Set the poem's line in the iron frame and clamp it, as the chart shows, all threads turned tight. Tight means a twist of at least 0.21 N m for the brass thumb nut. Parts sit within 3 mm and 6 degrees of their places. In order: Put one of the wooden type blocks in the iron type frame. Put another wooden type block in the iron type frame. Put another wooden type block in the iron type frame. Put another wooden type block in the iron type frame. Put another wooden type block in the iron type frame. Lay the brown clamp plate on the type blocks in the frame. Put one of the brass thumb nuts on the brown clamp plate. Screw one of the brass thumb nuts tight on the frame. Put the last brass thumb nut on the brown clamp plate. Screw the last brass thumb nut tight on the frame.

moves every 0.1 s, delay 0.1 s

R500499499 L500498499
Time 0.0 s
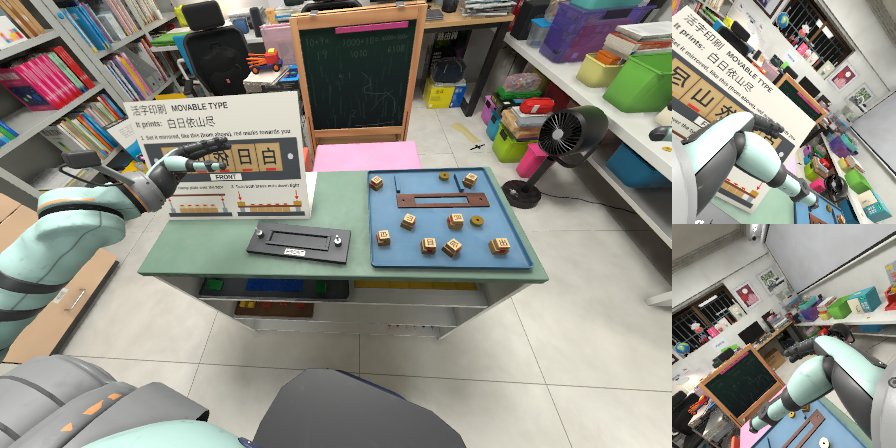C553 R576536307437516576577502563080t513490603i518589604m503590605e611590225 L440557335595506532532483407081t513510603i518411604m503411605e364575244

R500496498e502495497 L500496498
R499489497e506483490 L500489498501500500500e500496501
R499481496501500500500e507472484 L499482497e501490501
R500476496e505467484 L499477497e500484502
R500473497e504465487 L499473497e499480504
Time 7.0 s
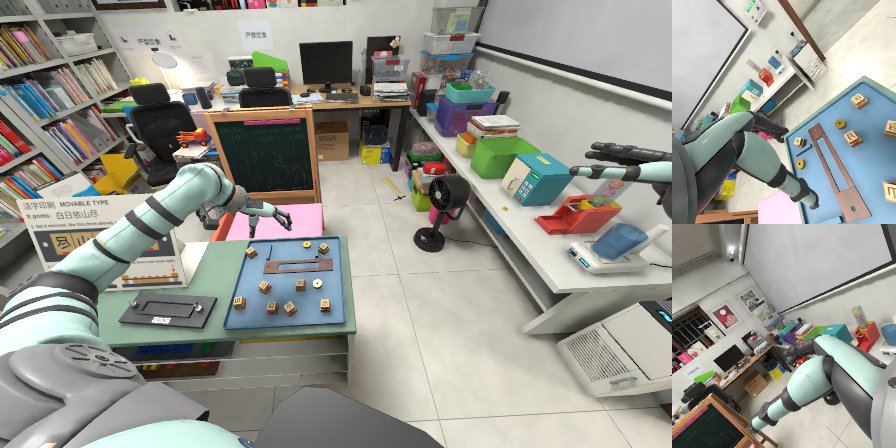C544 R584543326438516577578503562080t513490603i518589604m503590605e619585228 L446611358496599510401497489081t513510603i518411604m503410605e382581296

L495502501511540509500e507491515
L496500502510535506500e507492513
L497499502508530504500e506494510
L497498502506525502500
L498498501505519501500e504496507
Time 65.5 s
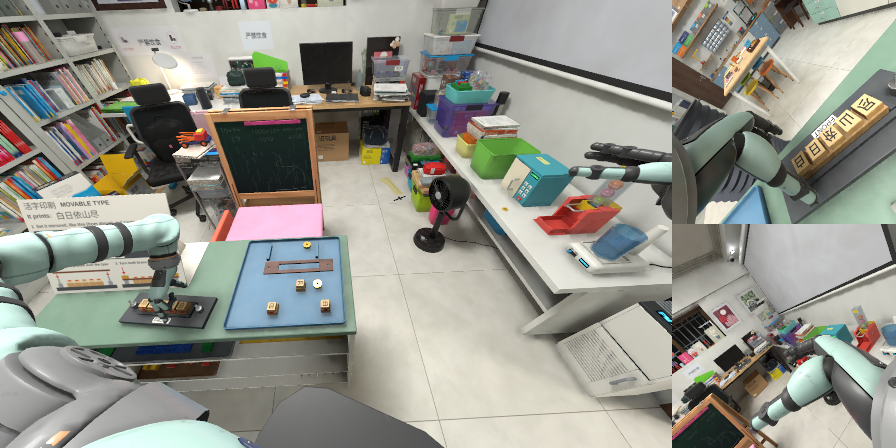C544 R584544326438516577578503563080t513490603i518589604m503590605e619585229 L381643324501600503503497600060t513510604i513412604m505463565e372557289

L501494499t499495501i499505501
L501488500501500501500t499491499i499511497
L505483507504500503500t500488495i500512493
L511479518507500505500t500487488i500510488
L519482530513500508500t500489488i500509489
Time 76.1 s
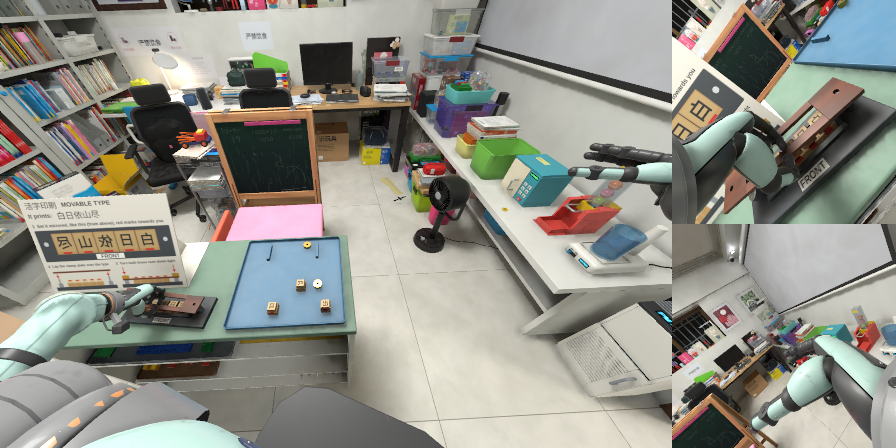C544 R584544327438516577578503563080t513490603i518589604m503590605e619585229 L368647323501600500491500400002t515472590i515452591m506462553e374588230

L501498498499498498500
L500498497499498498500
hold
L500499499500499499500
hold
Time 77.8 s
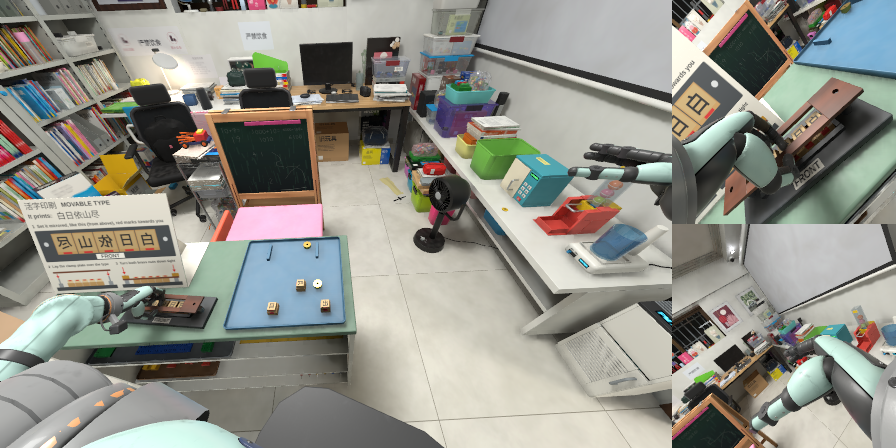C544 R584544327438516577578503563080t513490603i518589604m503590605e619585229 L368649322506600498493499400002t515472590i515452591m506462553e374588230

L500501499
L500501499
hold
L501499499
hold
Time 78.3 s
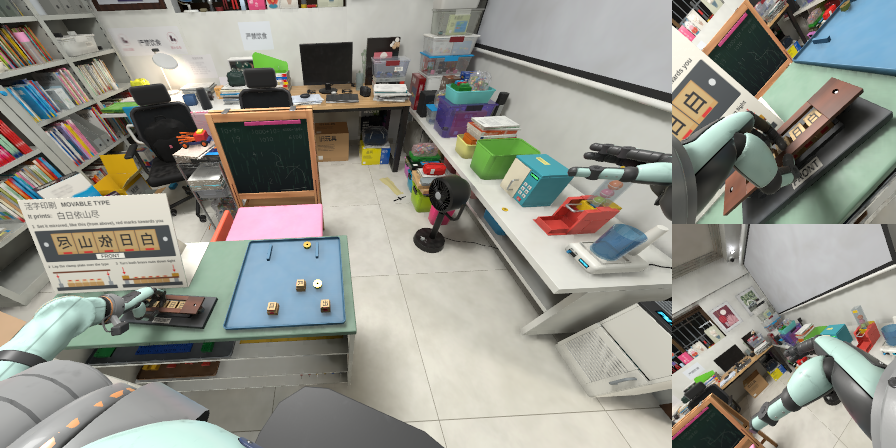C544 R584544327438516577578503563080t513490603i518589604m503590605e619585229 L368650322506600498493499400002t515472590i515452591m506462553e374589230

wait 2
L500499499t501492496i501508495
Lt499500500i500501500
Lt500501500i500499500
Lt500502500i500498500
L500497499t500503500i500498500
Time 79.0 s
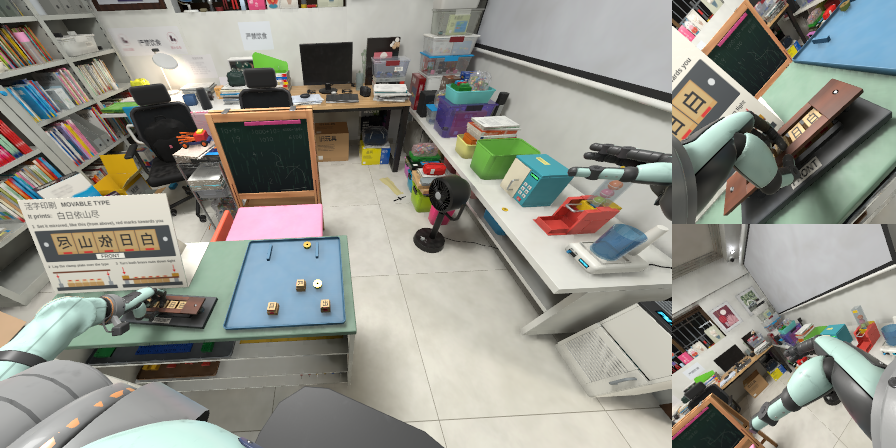C544 R584544327438516577578503563080t513490603i518589604m503590605e619585229 L368650322506600498493499400003t514473590i515451592m506462553e374589230

L500496499t500505501i499494500m500501503
L500493499t500503500i499494500m500500505
L500489500m500500505
L501485500m500500505
L501484499m500500504
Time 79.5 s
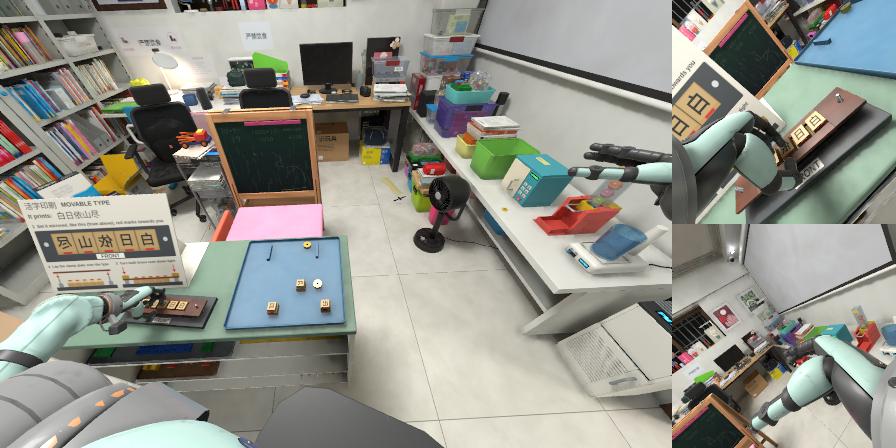C544 R584544327438516577578503563080t513490603i518589604m503590605e619585229 L368648322506600498493499400011t514477590i514445592m506463557e374587230

L500487499m500501504
L500491500
hold
L500498499
hold
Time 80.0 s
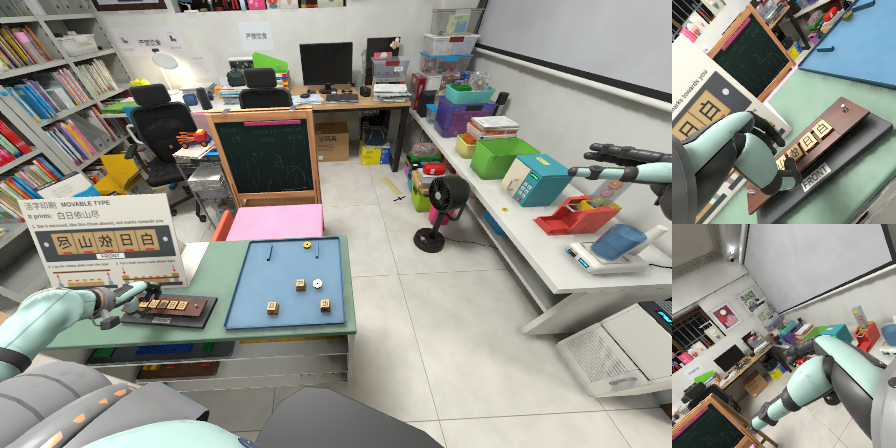C544 R584544327438516577578503563080t513490603i518589604m503590605e619585229 L368642322506600498493499400010t515477590i514444592m506464562e372584229

hold
Lt500501501i500499502
Lt500506507i498492508
Lt500517513i498480513
Lt500526512i499474510
Lt501525506i501479503
Lt498517500
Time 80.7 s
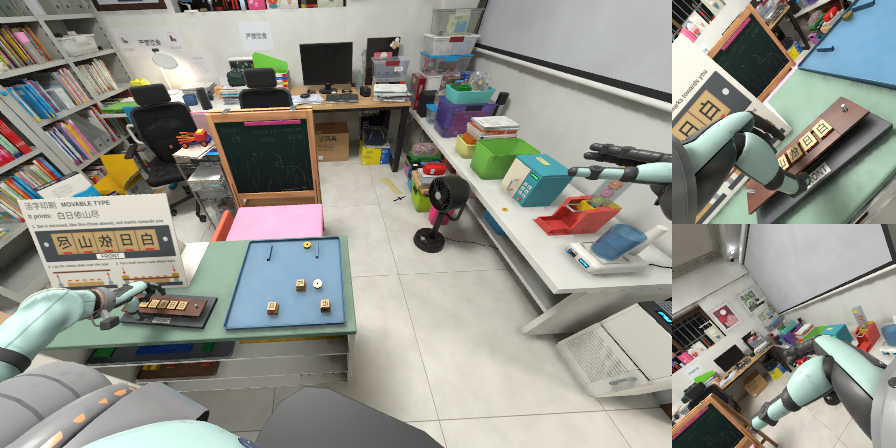C544 R584544327438516577578503563080t513490603i518589604m503590605e619585229 L368642322506600498493499400049t515502605i512417605m506464562e372584229

Li500494499
Lt498504499
hold
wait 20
L502492500501502501500t500496501i500504501e501501498
L507485500502504502500t500489502i500512502
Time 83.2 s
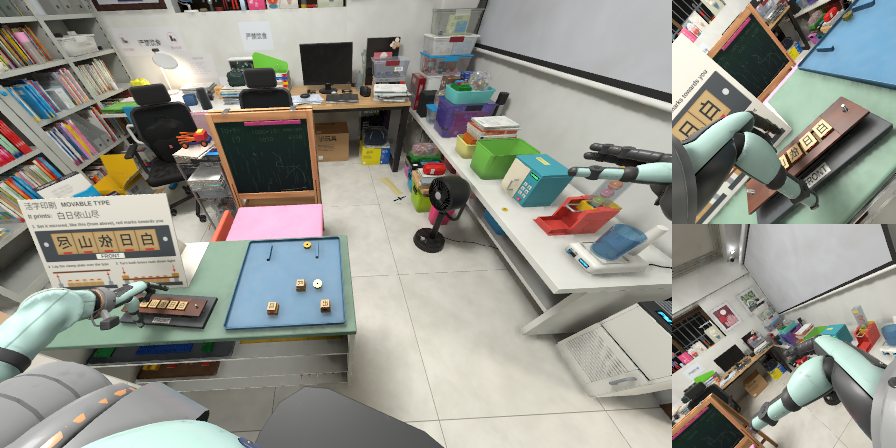C544 R584544327438516577578503563080t513490603i518589604m503590605e619585229 L368642322506600499492499400061t513510603i513411604m506464562e372584229

L520482502505507505500t500484501i500516501
L535483505509511509500t500487500i500514500
L547488507514515513500t500490500i500511500
L554493508518519516500t500490500i500506500
L557496509518523515500t500493500i500506500e520529493
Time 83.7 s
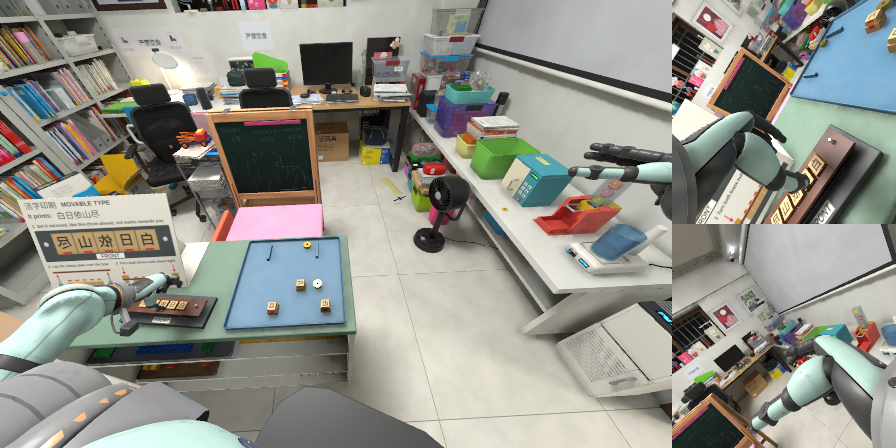C544 R584544327438516577578503563080t513490603i518589604m503590605e619585229 L388635326487597520467515407031t513491605i513432605m506464562e378590224

L558498509515525511500i500505500e513521502
L559499510508526507500t500497500e499509517
L560499512502527503500t500499500e488500532
L559499512500526501500t501489498i501511498m500500499e487500541
L560499512499523500500t500499500i500502500m500499500e491504545
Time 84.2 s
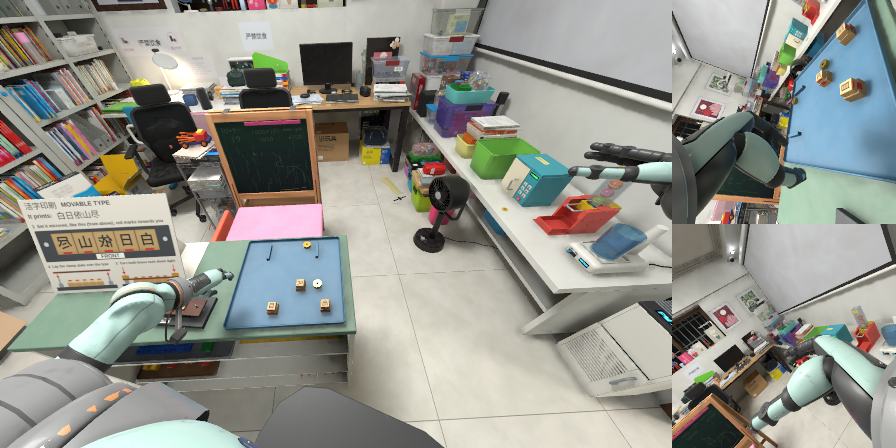C544 R584544327438516577578503563080t513490603i518589604m503590605e619585229 L421634333491591541425521437020t513484604i513439605m506464562e378597235

L561499512499519498500t500501500i500498500e501512547
L561499513497514496500m500500501e510518548
L562498513489508495500e517520557
L560498514482503496500e522517567
L554501514479501499500e526510569
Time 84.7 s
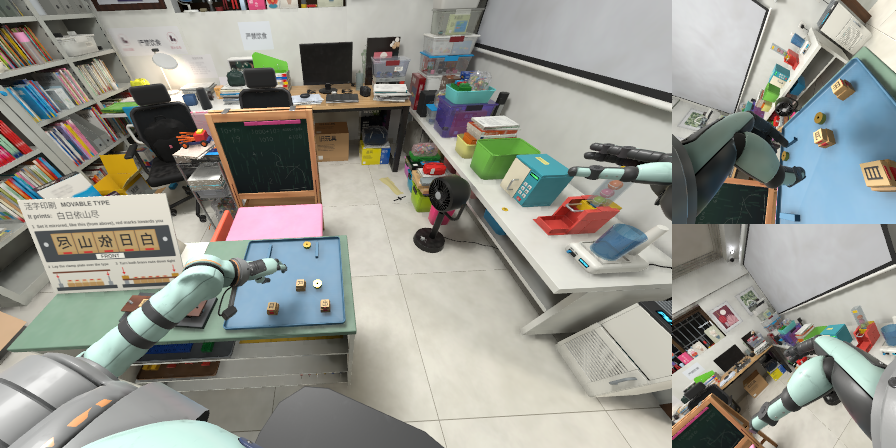C544 R584544327438516577578503562080t513490603i518589604m503590605e619585229 L456634340504596528414518451022t513485604i513437605m506464563e385606265

L547505512479500501500e529505563
L537508509484500502500e528503547
L527510506489500502500e524504530
L518512503493500502500
L510513501496500501500
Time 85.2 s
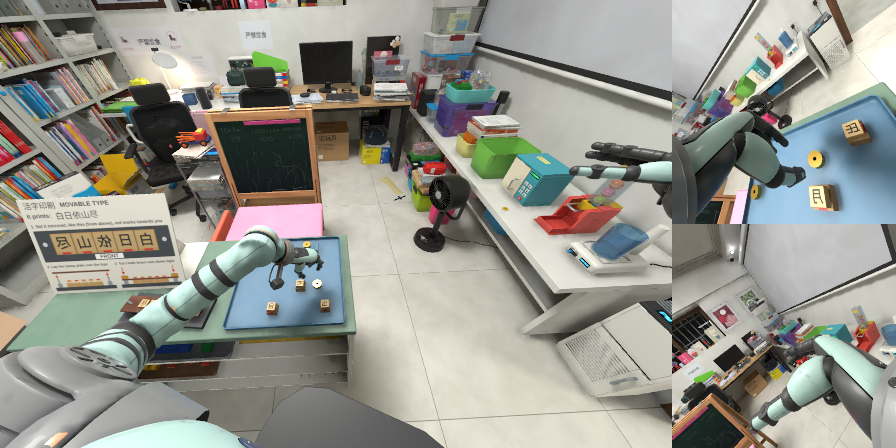C544 R584544326438516577578503562080t513490603i518589604m503590605e619585228 L474639344501600503414502449022t513485604i513437605m506464563e396609285

L504511500
L501509500500500500500
L500506500
L499503499
L499501499
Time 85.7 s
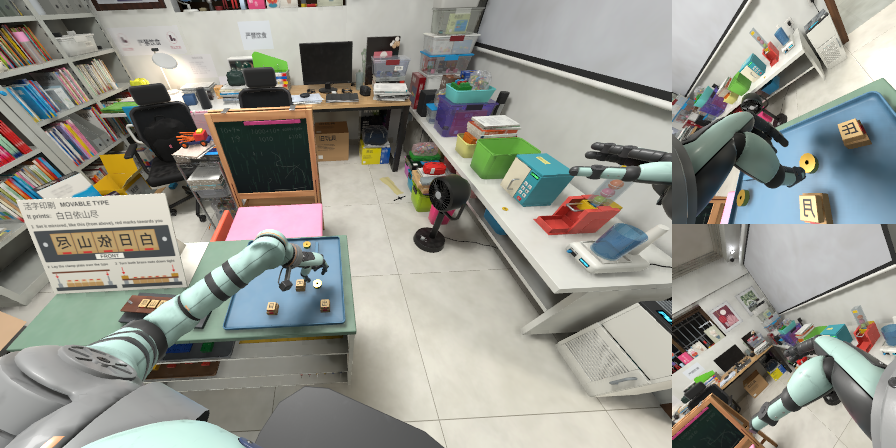C544 R584544326438516577578503563080t513490603i518589604m503590605e619585228 L476645344500600500414500449022t513485604i513437605m506464563e400611286

hold
hold
L499502499
L499507499
L499510498
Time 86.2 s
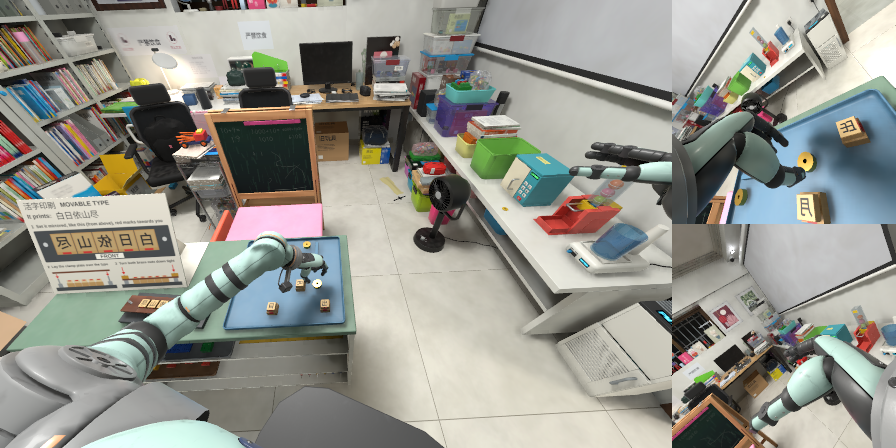C544 R584544326438516577578503563080t513490603i518589604m503590605e619585229 L475647344500600500414500449022t513485604i513437605m506464563e400611285

L499512498
L499513499
L499512499
L499509499
L500506499
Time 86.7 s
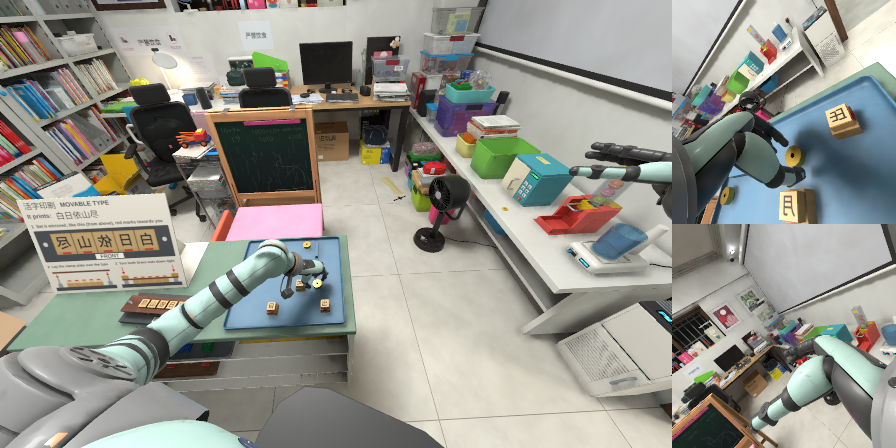C544 R584544326438516577578503563080t513490603i518589604m503590605e619585229 L475654344500600500414500449022t513485604i513437605m506464563e402613283

L500504500500500500500
L499502500
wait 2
L500498499
hold
Lt500497500i500502500
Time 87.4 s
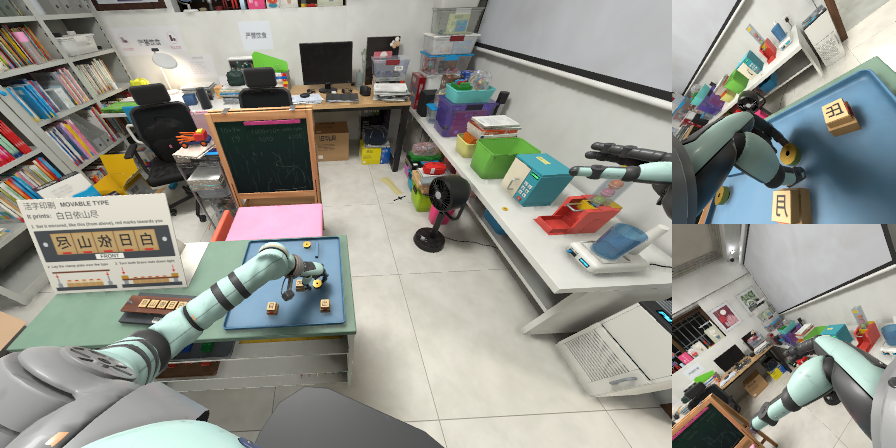C544 R584544326438516577578503563080t513490603i518589604m503590605e619585229 L475656344500600500414500449022t513485604i513437605m506464563e402614283

Lt500495500i500504500
Lt500495500
Lt500496500i500499500
Lt500496500
Lt500496500
Lt500496500
Lt500499500i500502500
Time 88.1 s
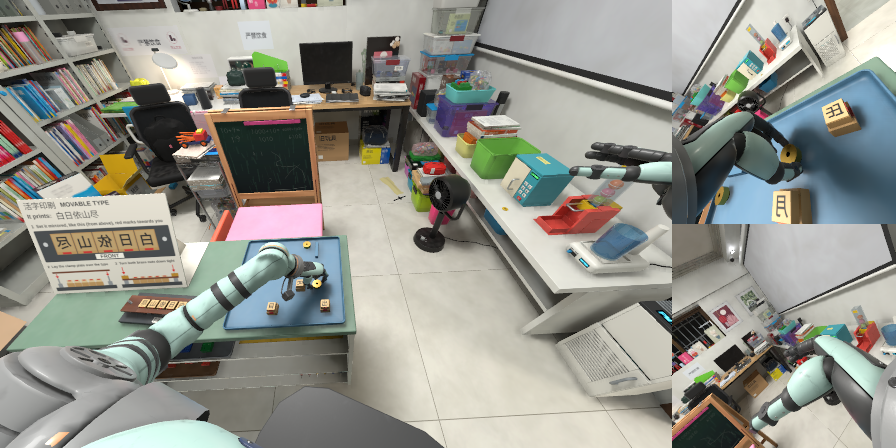C544 R584543326438516577578503563080t513490603i518589604m503590605e619585229 L475656344500600500414500449014t513477604i513438605m506464563e402614283

Lt500496498i500506499m500500498
Lt500492497i501510498m500500497
Lt500491497
Lt501491498i501509499m500500497
hold
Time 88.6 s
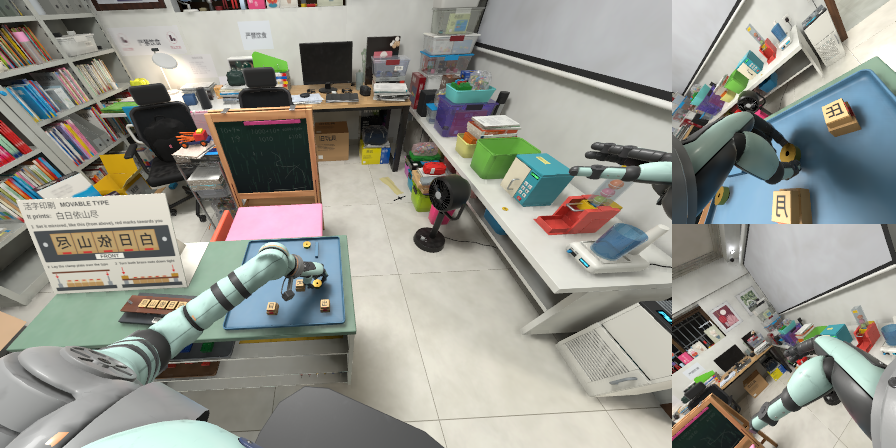C544 R584544326438516577578503563080t513490603i518589604m503590605e619585229 L475656344500600500414500449011t513475604i513440605m506464559e402614283

Lm500500497
Li501510498
L499498499
L499492499m500500497
L499484499500499500500e499498502
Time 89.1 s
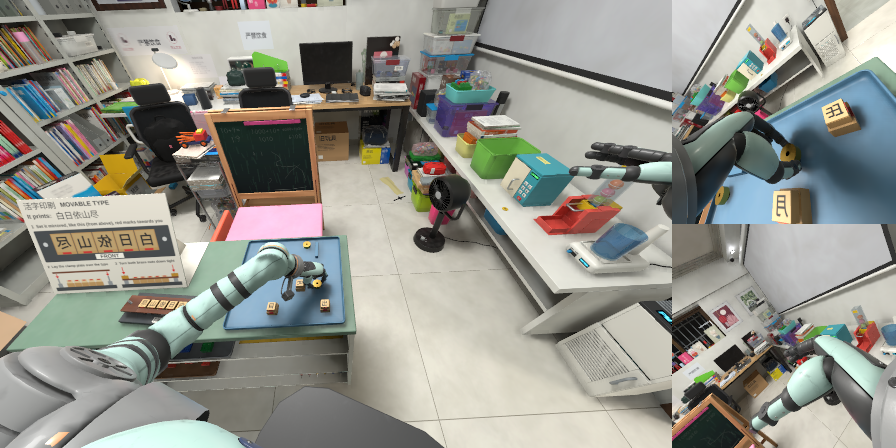C544 R584544326438516577578503563080t513490603i518589604m503590605e619585229 L475655344500600500414500449011t513476604i513441605m506463556e401613283

L498471499501497499500e497496502
L494461498503493498500e491494500
L479459495509488497500i501509498m500499499e480494484
L462463493514484495500e473497462
L450475491517481494500e476501440
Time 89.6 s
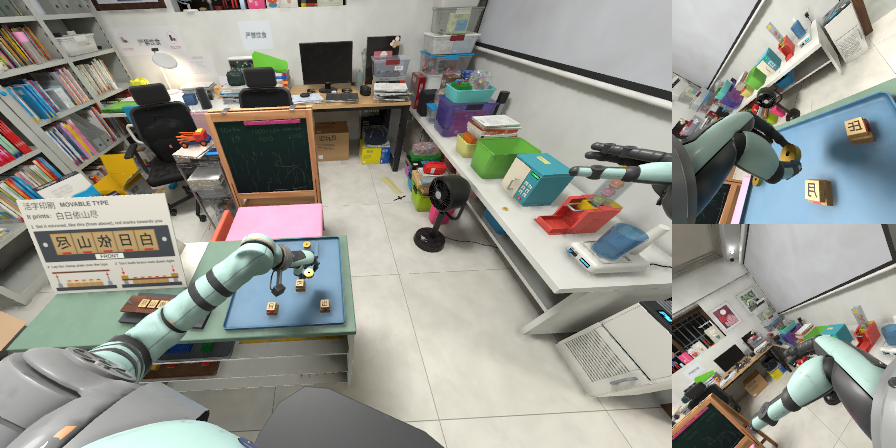C544 R584544326438516577578503563080t513490603i518589604m503590605e619585228 L466636343504599513425512435011t513476604i513441605m506463553e393611275

L443488489519479495500e485504425
L441495489517476496500e498505422
L440499490514474497500e510506428
L440501491509473498500e517506441
L440501492504472498500e522506455
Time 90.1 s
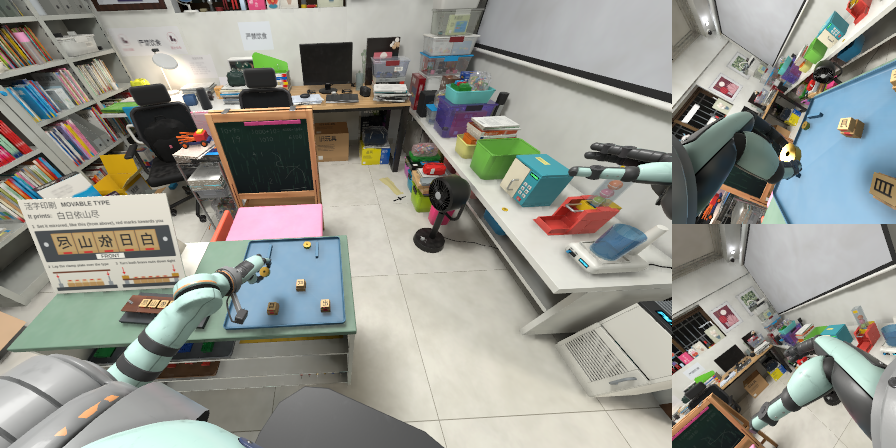C544 R584543326438516577578503563080t513490603i518589604m503590605e619585229 L438632339501592539457536417012t513476604i513441605m506462553e391612244

L440500492502472498500e525507466
L440500491501471498500e527508474
L440500491501471497500e528510483
L439500492502471497500e528511490
L439500492502471497500e524512499
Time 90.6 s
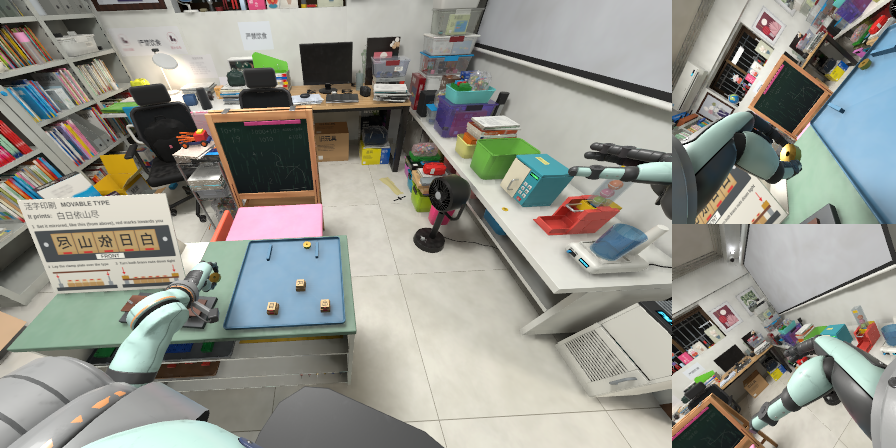C544 R584544327438516577578503563080t513490603i518589604m503590605e619585229 L401633335484591538511540409012t513476604i513441605m506462553e405617226

L440500492500471496500e513509506
L440500492496473494500e500506516
L439499493492474491500e490504527
L439499494488475488500
L439499495486478486500
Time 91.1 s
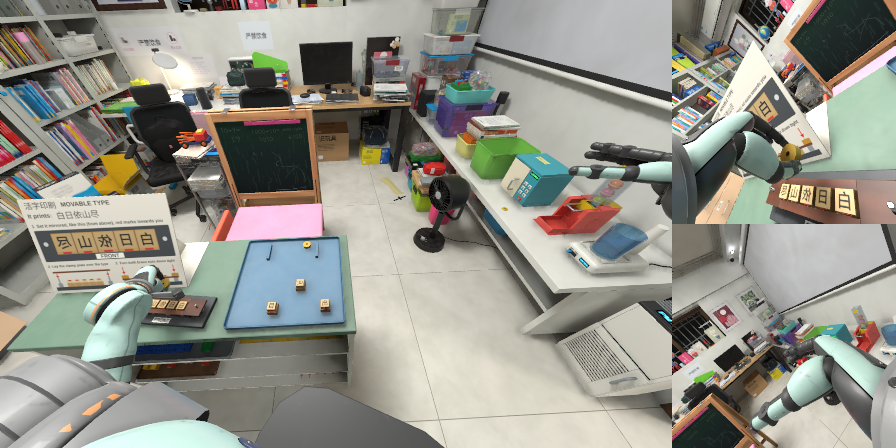C544 R584543326438516577578503563080t513490603i518589604m503590605e619585229 L368633331484597519559525423012t513476604i513441605m506462553e403619236

L442501494487481487500
L449503494489484489500
L460508495493488493500
L472512496496491497500
L485514497498494499500
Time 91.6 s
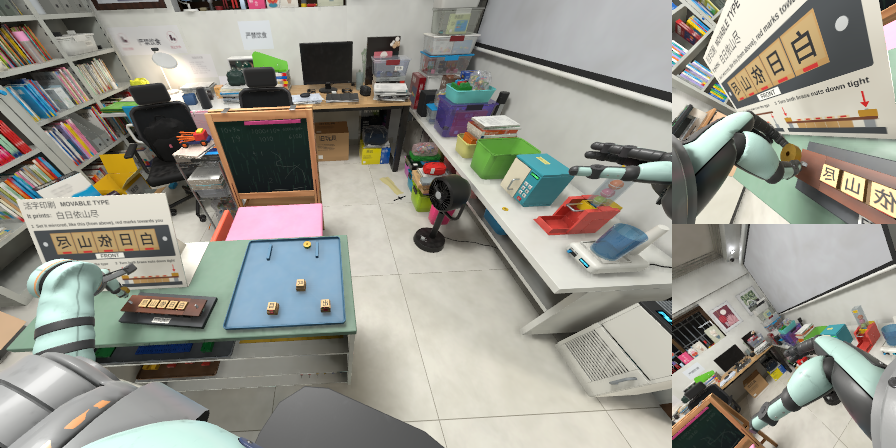C544 R584543326438516577578503563080t513490603i518589604m503590605e619585229 L344637328500600500580500440012t513476604i513441605m506462553e393615250

L496515498
L500511498
L500506498
hold
L500500499t499491498
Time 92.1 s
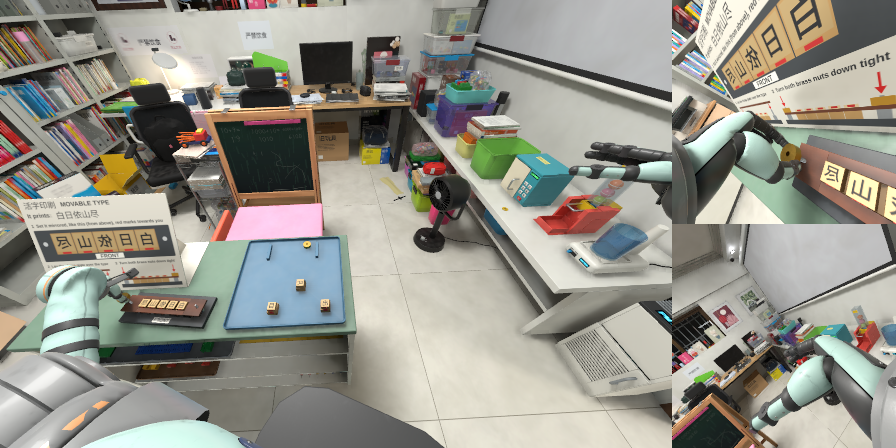C544 R584543326438516577578503563080t513490603i518589604m503590605e619585229 L343643328500600500581500442012t513476604i513441605m506462553e394615250

hold
hold
hold
L502498499501500502500
L504498498502500505500
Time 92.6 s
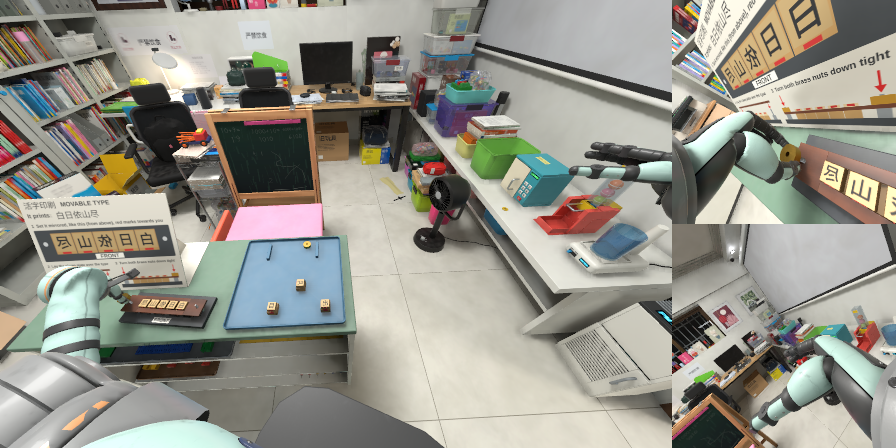C544 R584543326438516577578503563080t513490603i518589604m503590605e619585229 L343643328499600500581501442012t512476604i513441605m506462553e394616249

L504498498502499505500
Lt502491498
L501499499
L500500499
L500502499
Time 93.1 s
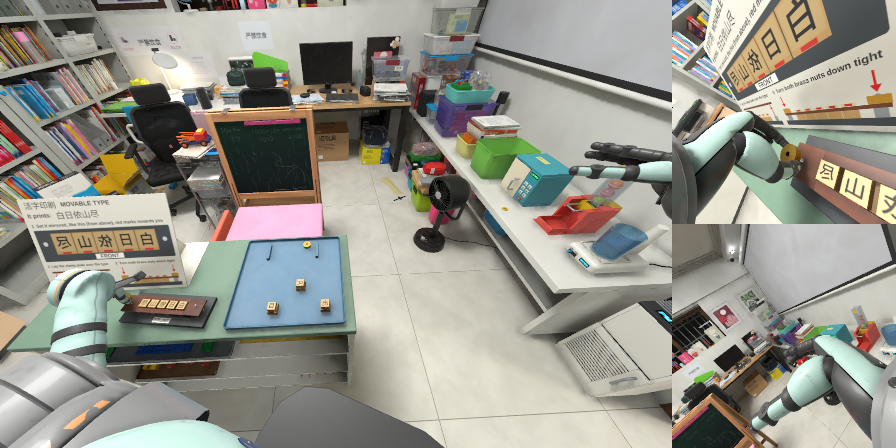C544 R584543326438516577578503563080t513490603i518589604m503590605e619585229 L344643328494600502582506443012t513476604i513441605m506462553e396617248

L500502499
L500502499
L500503499
L500502499
L500500499
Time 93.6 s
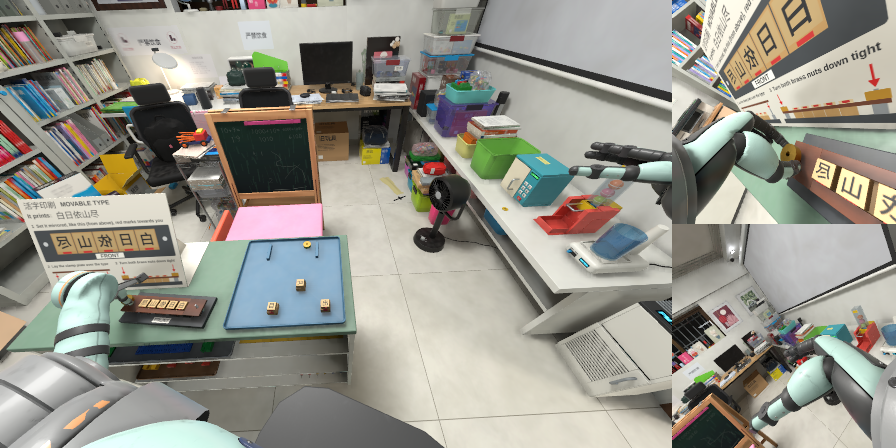C544 R584543326438516577578503563080t513490603i518589604m503590605e619585229 L344646328494600502582506442011t513475604i513440605m506462553e396617248

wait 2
Lt501496499i501505499
Lt500501500i500501500
Li500499500
Lt500502500i500498500
Lt500502500i500498500
Lt500503500i500498500
Lt500506500i500497500m500500502
Li500499500m500501505
Lt500504500m500500505
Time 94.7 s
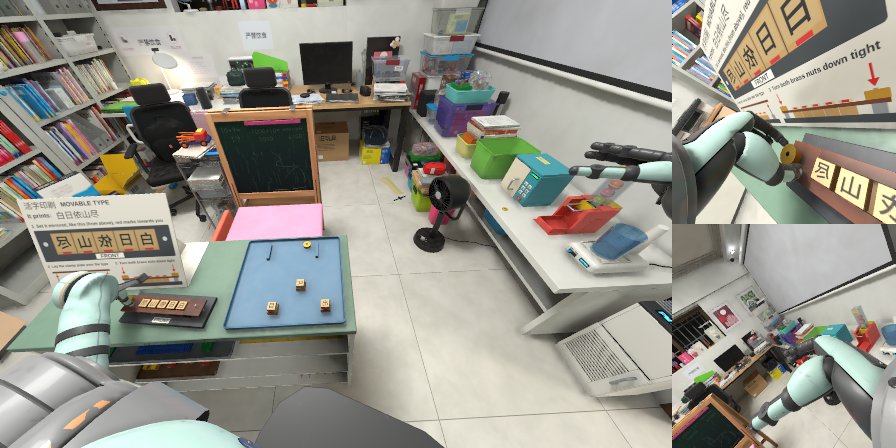C544 R584543326438516577578503563080t513490603i518589604m503590605e619585229 L344646328494600502582506442019t512481604i513436605m506463554e396617248

Li500501500m500500505
Lm500500504
Lm500501503
Lm500500502
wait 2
L497499488500501497500
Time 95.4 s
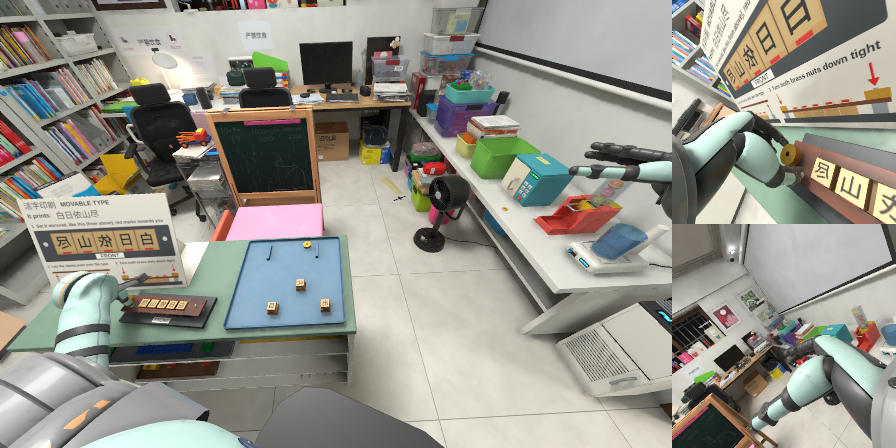C544 R584543326438516577578503563080t513490603i518589604m503590605e619585229 L344646328494600502582506442021t512484604i513437605m506463562e396617248

L497500481499500494500
L511499498499500496500
L524499519
L511499526
L489499519i502511500
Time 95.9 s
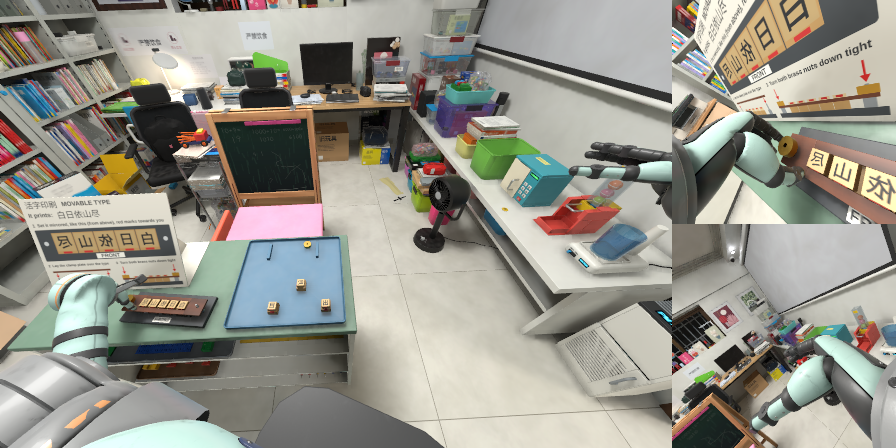C544 R584543327438516577578502563080t513490603i518589604m503590605e620585230 L348646328500600501582501442026t512484604i511428605m506463562e398618249

L473498498i501504500
L469498478i500501500
L489498472i500499500
L513498479500500500500
L529499502
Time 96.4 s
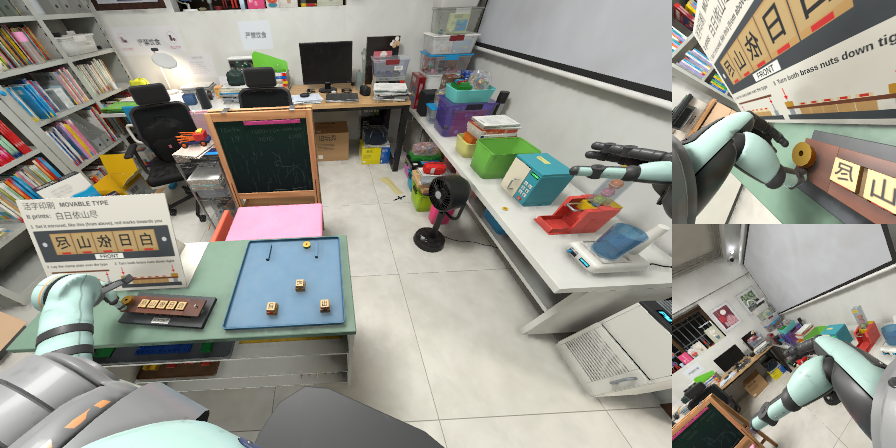C544 R584543326438516577578503563080t513490603i518589604m503590605e619585229 L339646325500600500581500442024t513487605i513437605m506463562e393615247

L531499522
L512499527
L489499519i502511500
L472498497i501504500
L469498477i500501500
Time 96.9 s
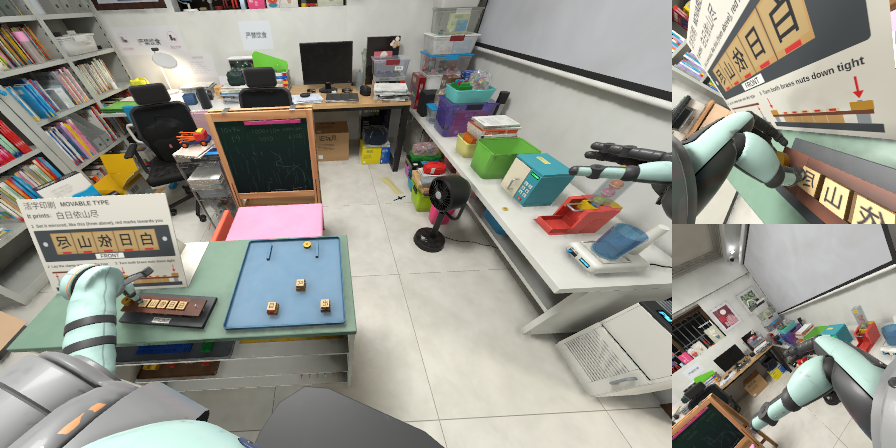C544 R584544326438516577578503563080t513490603i518589604m503590605e619585228 L344646332500600500582500442022t513484604i513437605m506463562e394616252

L489498472
L513499480t496493500
L529499502t499498500
L532499521
L513499527e500500520
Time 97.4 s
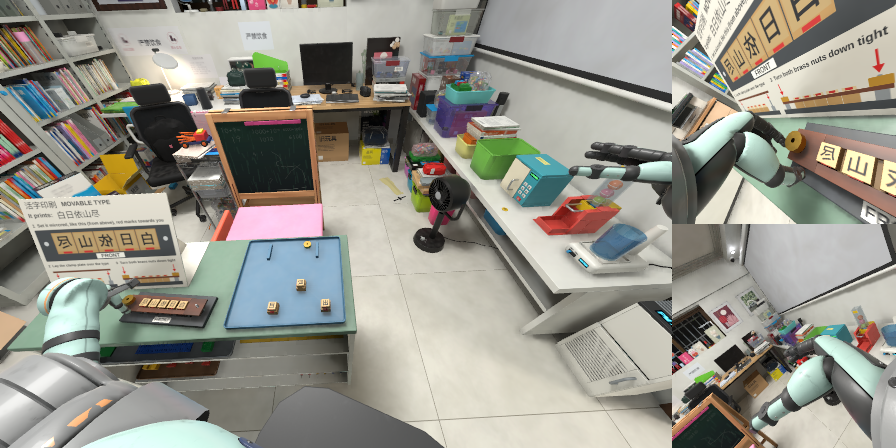C544 R584543327438516577578502563080t513490603i518589604m503590605e620585230 L346646326500600500582501442026t512484605i510429606m506463562e398618249

L488498519i502511500
L471498497t501500500
L469498477i501501500
L489498472
L513499480t497494500i500499500
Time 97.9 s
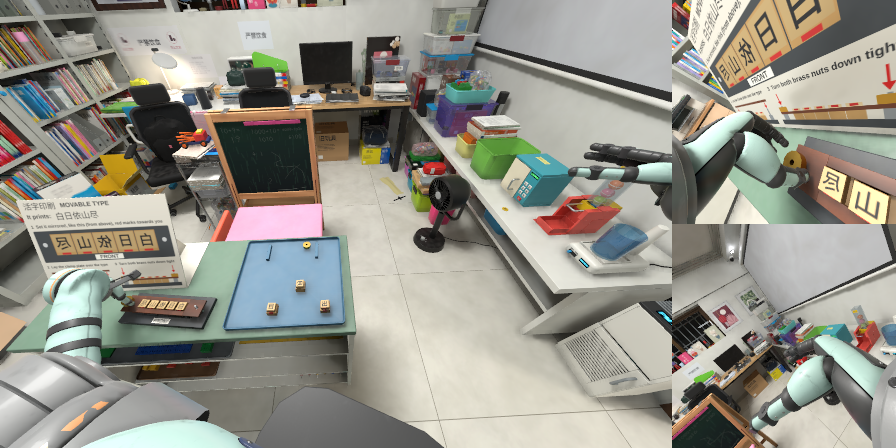C544 R584544326438516577578503563080t513490603i518589604m503590605e619585228 L338646326500600500582500442025t514488605i513438606m506463562e393615247

L529499502
L532499521t500499500
L512499527
L488499519i503512500
L472498499i501505500
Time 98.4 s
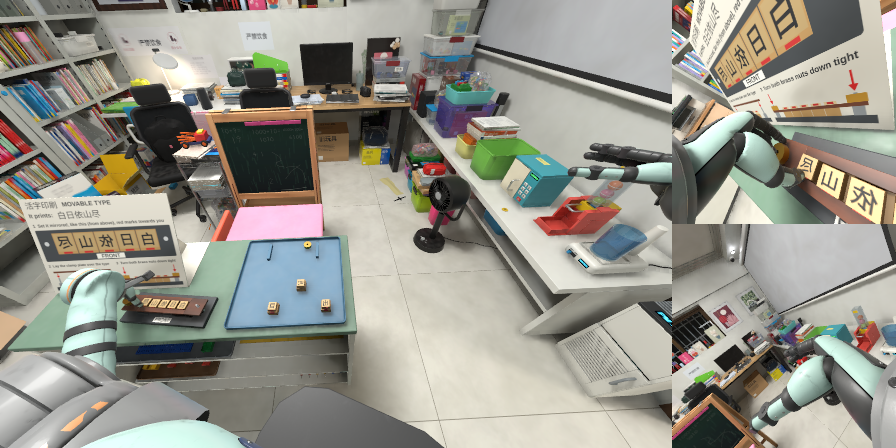C544 R584544327438516577578503563080t513490603i518589604m503590605e619585229 L347647331500600500582500442030t507492605i512435606m506463562e396617252

L468499481t508489500i500501500
L488499475
L513498481
L530499501t499499500
L532499520
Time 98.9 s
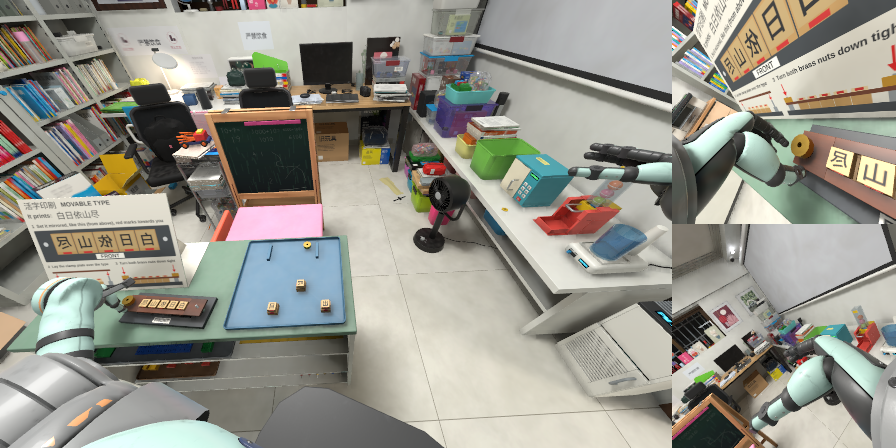C544 R584544327438516577578502563080t513490603i518589604m503590605e620586229 L343647324500600500582500442020t514483604i513437606m506463562e397617246

L512498526
L488498519t499501500i502511500
L471498499t505496500
L468499481t508490500i500501500
L489500475t503496500i500499500
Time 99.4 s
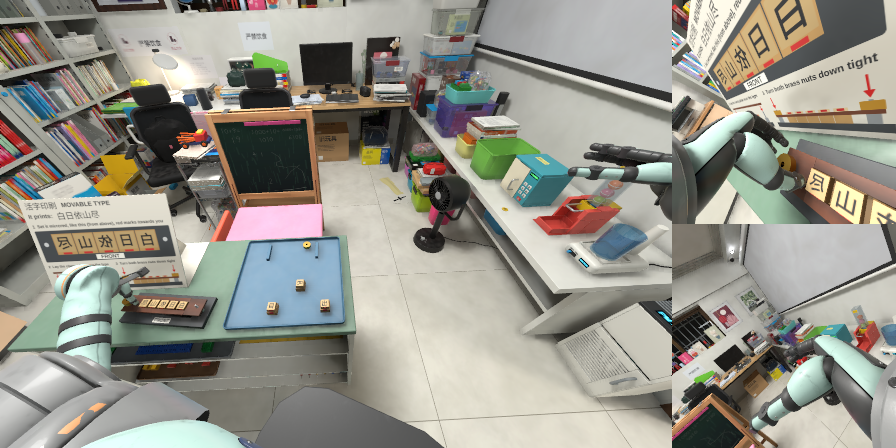C544 R584544327438516577578503563080t513490603i518589604m503590605e619585229 L340647329500600500581500442026t513489605i513438606m506463562e392615250

L513499480
L529498501t499499500
L531498520
L512499526
L488499519i502512500
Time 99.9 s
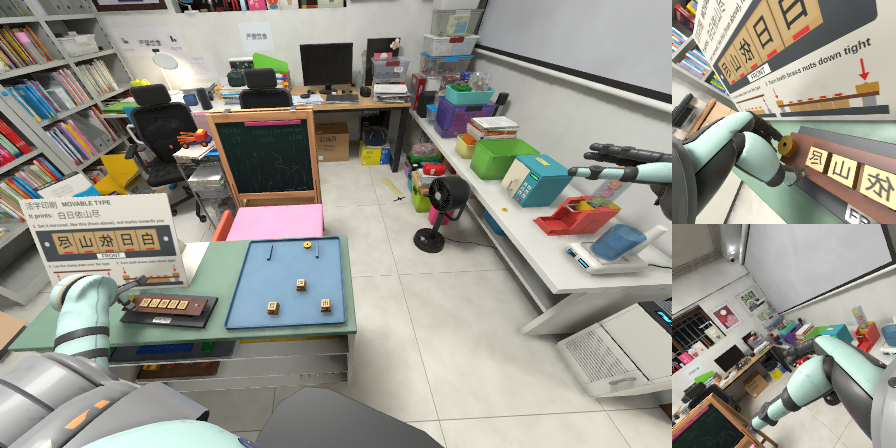C544 R584544327438516577578502563080t513490603i518589604m503590605e619585229 L349647329500600500582500442026t511485605i512430606m506463562e398618251

L472498499i501505500
L468499481t507490500i500501500
L488500476
L514498481t502494500
L530498501t500499500
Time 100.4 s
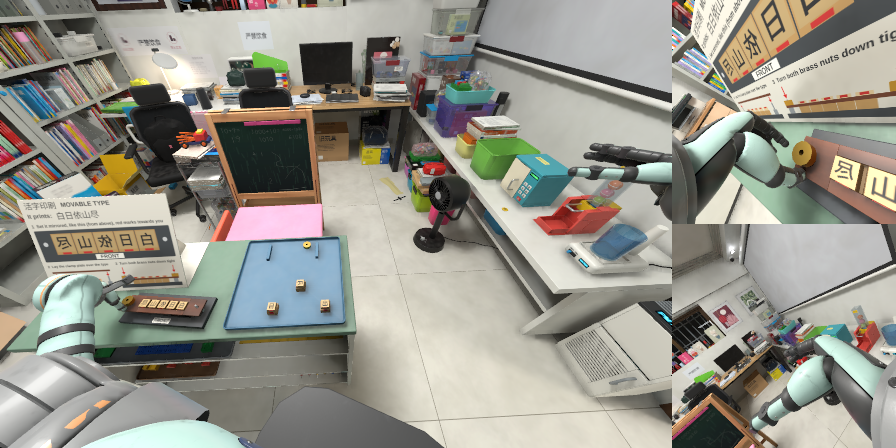C544 R584544327438516577578502563080t513490603i518589604m503590605e620585229 L340647324500600500581500442022t513484605i513437606m506463562e396616246

L532498520e510508512
L512499527t499501500
L487499519i502512500
L472499499
L468499481t508490500i501501500
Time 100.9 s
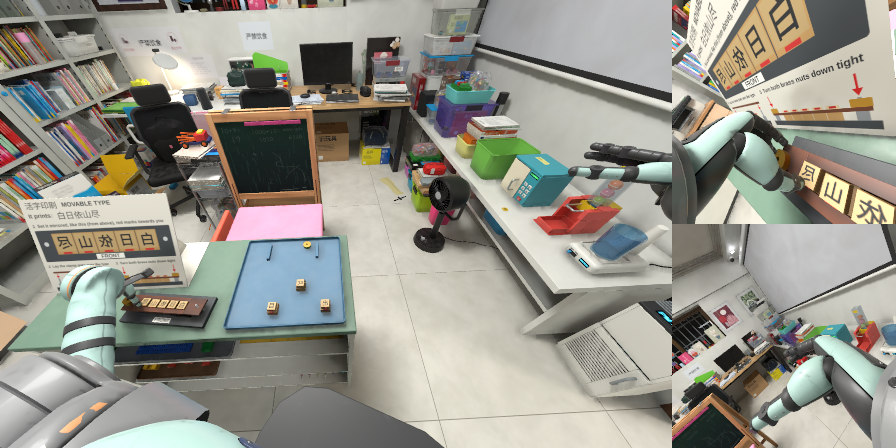C544 R584544327438516577578503563080t513490603i518589604m503590605e619585229 L345647332500600500581500442031t506493604i512436606m506463562e395617252

L488499475i500499500
L514498481
L530498501t500499500
L532498520t499500500
L512499527t499501500
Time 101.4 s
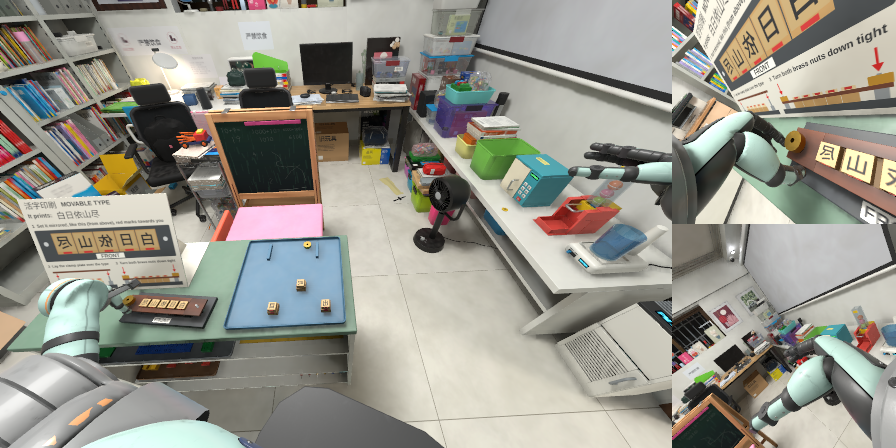C544 R584543327438516577578502563080t513490603i518589604m503590605e619585229 L346647326500600500582501442026t514484605i510428606m506463562e398618248

L488499520i503512500
L472499499
L468499481t508489500i500501500
L488499475
L513498481
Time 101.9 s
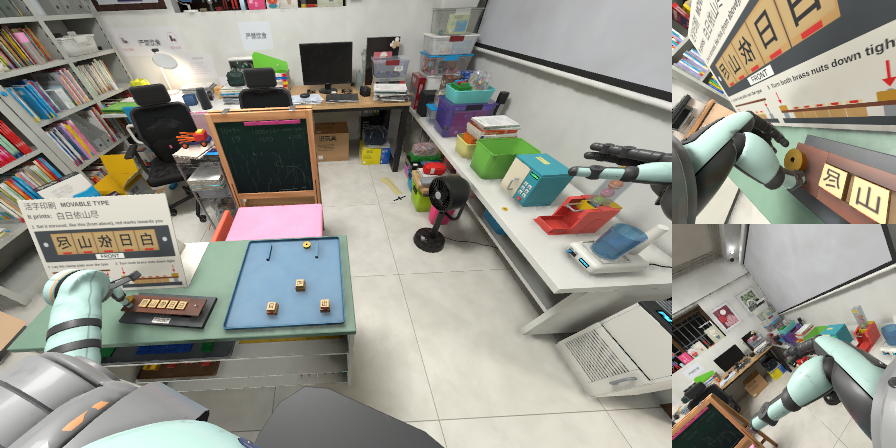C544 R584544326438516577578503563080t513490603i518589604m503590605e619585229 L339647328500600500581500442025t512488605i513438606m506463562e392614250

L530498501t500499500
L532498520t499501500
L512499527
L488499520i503512499
L472499499i501504499
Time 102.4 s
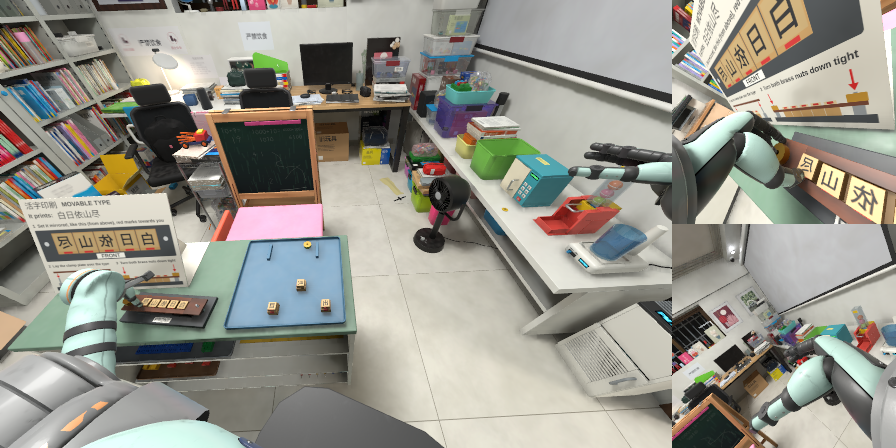C544 R584544327438516577578503563080t513490603i518589604m503590605e619585229 L348647330500600500582500442028t508489604i512434606m506463562e397618251

L468499482t508489500
L486499482i500499500
L508498491
L515499500t500499500
L513498506t499501500
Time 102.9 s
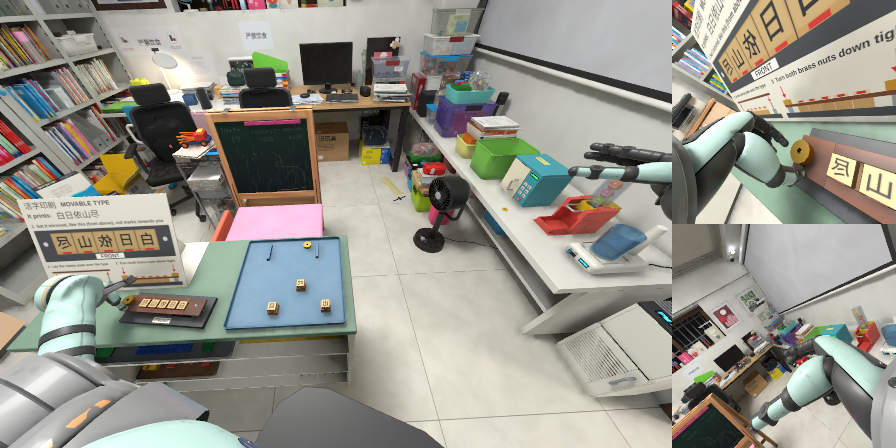C544 R584544327438516577578502563080t513490603i518589604m503590605e620585229 L341647326500600500582500442021t514484604i513438605m506463562e394615248

L507498505
hold
hold
hold
hold
